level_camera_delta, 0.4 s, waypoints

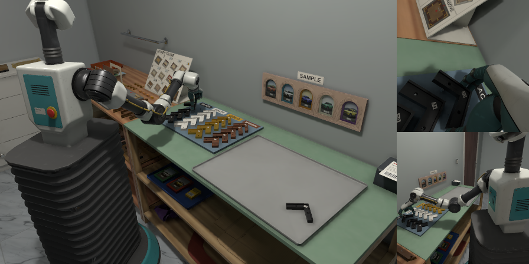R -70 697 1630, 0 100 3, 10 -3 99, 69, tips 15 5 124, 23 89 125, 6 89 125, -10 43 56, -22 42 51. Base. Camera 754, -3 47 88, 100 6 0

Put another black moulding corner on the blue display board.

R500503502500499500485t502538494i499481499m500482497r500500500l500500500 B500500500
